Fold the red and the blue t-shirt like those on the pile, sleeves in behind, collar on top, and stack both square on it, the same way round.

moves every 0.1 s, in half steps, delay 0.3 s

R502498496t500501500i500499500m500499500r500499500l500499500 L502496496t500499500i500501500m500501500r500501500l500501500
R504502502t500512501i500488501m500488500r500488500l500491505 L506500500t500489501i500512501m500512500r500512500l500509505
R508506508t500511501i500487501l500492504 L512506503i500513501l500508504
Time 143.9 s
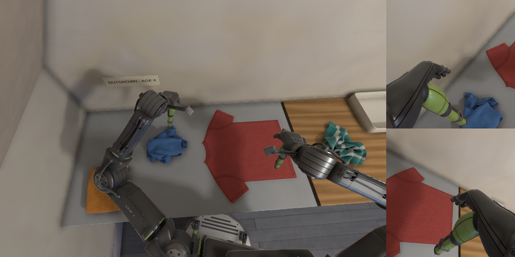C562 R578659313500600500521500598096t515488623i521606624m504606625r487607622l472604602e640625254 L482661355500600500479500402096t515512623i521394624m504394625r487393622l472396602e433659289

R513512516500498500500t500515501i500487501m500488500r500489500 L518512508500502500500t500485501i500513501m500512500r500512500
R517518522500496500500t500513500i500488500m500488500r500489500l501490504 L525516513t500487500i500512500m500512500r500512500l501510504
R520526530502496501500t500513500i500488500m500488500r500488500l500487502 L532522518502502501500t500487500i500512500m500512500r500512500l500513502
R522530535502496501500t500512500i500490500m500488500r500488500l500487501 L536528522502504501500t500488500i500510500m500512500r500512500l500513501
R526536541500494500500t500512500i500489500m500488500r500488500l500490500 L542532524500506500500t500488500i500511500m500512500r500512500l500510500
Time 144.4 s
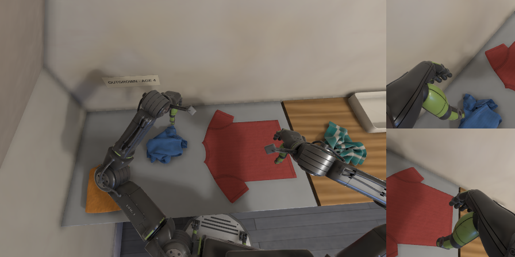C562 R579661315500600500521500598079t515500624i521592625m504595625r488595622l472595607e641626255 L484663356500600499478499402079t515500624i521408625m504406625r488405622l472405607e434659290

R529540549500494500500t500502500i500498500m500499500r500494500l500497499 L547536528t500497500i500502500m500501500r500506500l500503499
R532544552502494501500t501513498i500492499m500497499r500494500l500497500 L550540530500504500500t501487498i500508499m500503499r500506500l500503500
R532544552502492501500t500502500i500497500m500495500r500496500l500497500e512530514 L552542530503506499500t500498500i500503500m500504500l500503500
R532544552502492501500t500503500m500495500e507528514 L552542530503506499500t500497500m500505500r500503500
R532544554502494501500m500496500 L552540530m500504500
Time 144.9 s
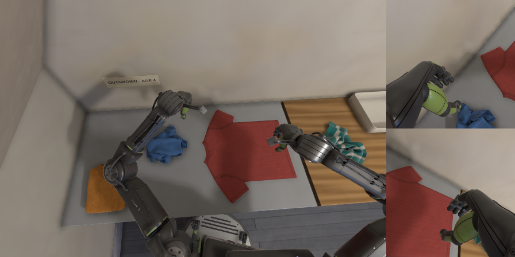C562 R586671327500600500516500599046t515517624i521577626m504579625r488577622l473579609e644634259 L495673363500600500475499403046t515483624i521423626m504421625r488423622l473421609e439661295

R532544554502494501500t500510498i500494499 L552540532500504500500t500490498i500506499
R532544554500494500500t500499500i500499500m500499500 L552542532502506501500t499500500i500501500
R532544554501494498500t500498500i500501500 L552542530503506499500i500499500
R530544554503492499500 L552542530501504498500
R530544554502492501500 L552542532500504500500
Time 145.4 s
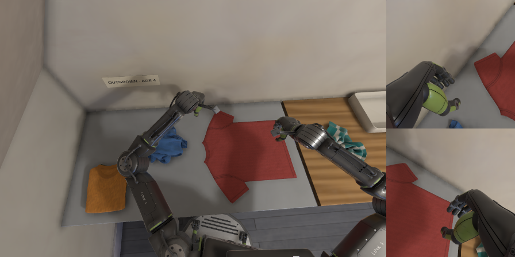C562 R595683343499600501509499600032t515525624i521571625m504574625r488574622l473576609e646643263 L509685372500600500470500405032t515475623i521429625m504426625r488426622l473424609e447665302

R532544554502494501500e492530520 L552542532502504501500e544510520
R532544554502494501500e486528522 L552542530503506499500
R532544554503494499500 L550540530503506499500
R532544554503494499500 L550542532
R530542554502494501500 L550540532500504500500
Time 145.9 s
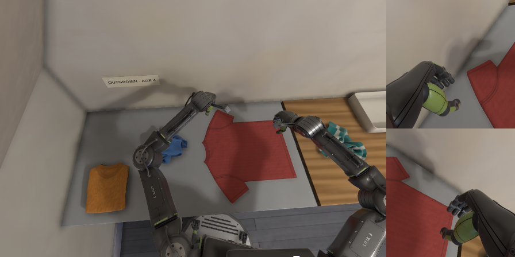C562 R604696358500600501503499600038t515521624i521573626m504573625r488574622l473576609e645652269 L523697382500600501465500406037t514479624i521427625m504426625r488426622l473424609e459669308

R528538548502494501500 L547538528500506500500
R525534545503494499500 L542534524503504499500
R521528537 L535530521503502499500
R517524531502496501500 L530524517503502499500
R512518522 L523518512
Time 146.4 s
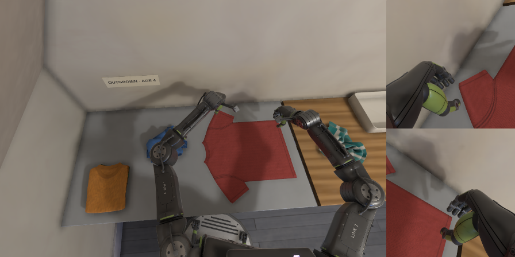C562 R612708373500600501497499600038t515521624i521573626m504573625r488574622l473576609e640661276 L536708390500600501461501408037t514479624i521427625m504426625r488426622l473424609e473673313

R510514517 L518512510500502500500
R506506511501498498500 L511506505500502500500
hold
L499498497
hold
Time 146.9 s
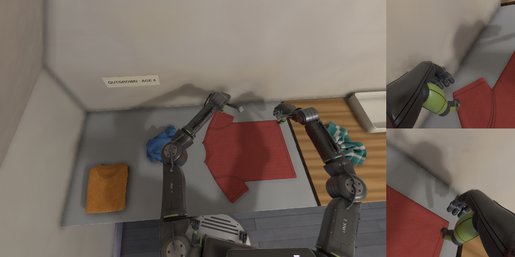C562 R616714380499600502494498600038t515521624i521573626m504573625r488574622l473576609e633668281 L543714395501600501459501409037t514479624i521427625m504426625r488426622l473424609e483676314

hold
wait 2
R498496495 L499494497
R499494493
hold
L500498496
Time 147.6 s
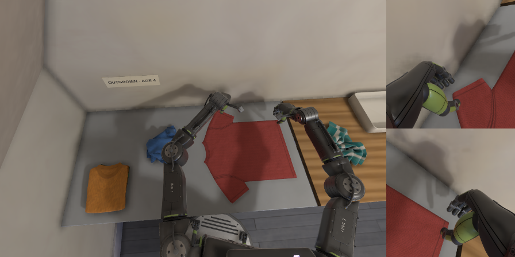C562 R616715381500600502493498600038t515521624i521573626m504573625r488574622l473576609e632668281 L543715395501600502459502409037t514479624i521427625m504426625r488426622l473424609e483676314

hold
R501500498 L499500497
R501508498 L499508497
R503518497 L499518497500502500500
R505528498 L497526497
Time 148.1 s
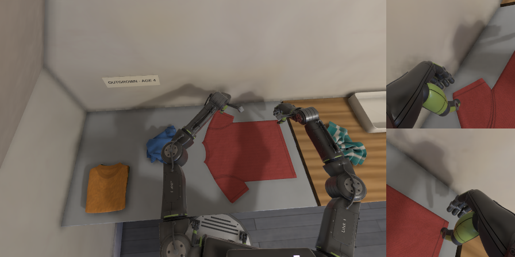C562 R616714380500600502493498600038t515521624i521573626m504573625r488574622l473576609e633668281 L543714395501600502459502409037t514479624i521427625m504426625r488426622l473424609e483676314

R507532499 L497532497500504500500
R507536499497500501500e492516503 L497536497
R508534497 L496534498500502500500
R505526498 L496528498500502500500
R504524495 L497526497
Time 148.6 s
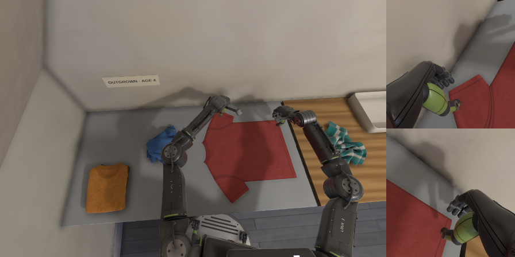C562 R617721380500600501493499600038t515521624i521573626m504573625r488574622l473576609e633671281 L543721394500600501457501410037t514479624i521427625m504426625r488426622l473424609e482679314

R502508496 L499508497
hold
hold
hold
R499498497
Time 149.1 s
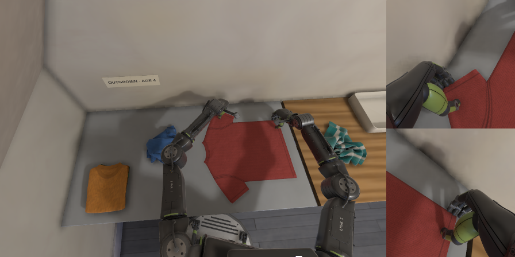C562 R619727380500600500493500600038t515521624i521573626m504573625r488574622l473576609e633674281 L542727394500600501456501410037t514479624i521427625m504426625r488426622l473424609e482682314

R499500497 L499500497
R499502497 L499502497
R499504497 L499504497
R499504497 L501504498
R499504497 L501504498
R499504497 L499504497
R500506496 L499504497
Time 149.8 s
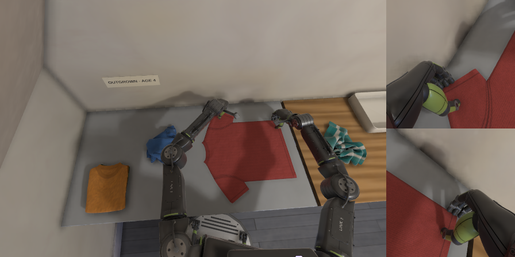C562 R619728380500600500494500600038t515521624i521573626m504573625r488574622l473576609e632675281 L542728394500600501456501410037t514479624i521427625m504426625r488426622l473424609e482682313

Rt500500501 L501504498
L501504498
L499504497t501501500
R501506498 L499506497
hold
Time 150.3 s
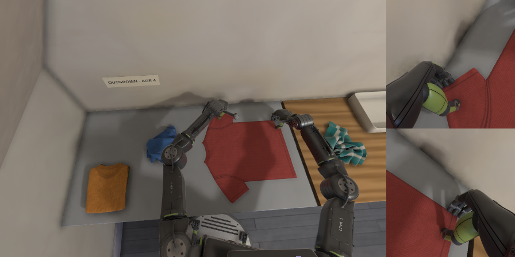C562 R619728380500600501494499600038t515521624i521573625m504573625r488574622l473576609e632675281 L542729394501600501456501410037t514479624i521427625m504427625r488426622l473424609e482683313

hold
Lt501501501m500501501
Rt500502500i500498500m500499500r500498500l500499500 Li500502500r500501500l500501500
R500506496498500499500t500506500i500495500m500495500r500495500l500495500 Lt501496500i500505500m500505500r500505500l500505500
R500506494496500498500i500495500r500495500 L498506495t500495500i500505500m500506500
R500506494496500500500t500506500i500495500m500495500r500495500l500495500 L497506492i500505500r500505500l500505500
